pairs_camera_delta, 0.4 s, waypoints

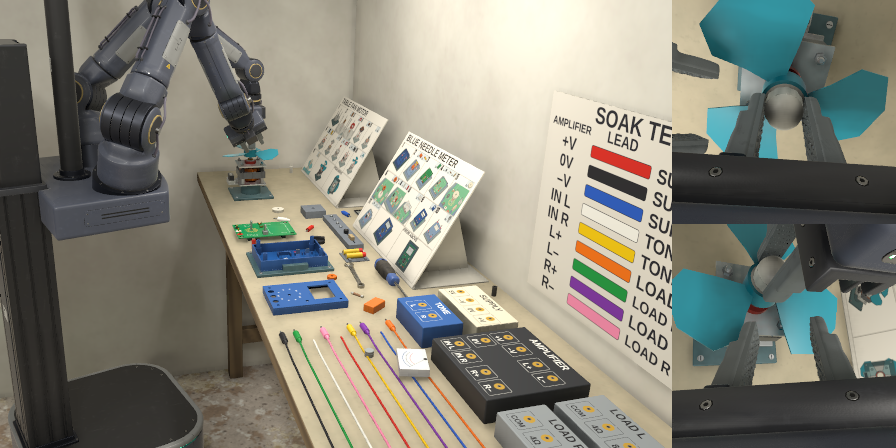R -247 -238 2047, 12 35 93, 87 -49 8, 40. L -263 -247 2109, -3 94 34, -36 -33 87, 29. Base. Camera 646, 3 -94 -34

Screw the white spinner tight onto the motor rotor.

R: position x=+0 y=+0 z=+0 | L: position x=+0 y=+4 z=+1 rotation rx=-0.5 ry=+14.5 rz=+5.2 grip=-29 | base forward=+0 left=+0 turn_left=+0.0
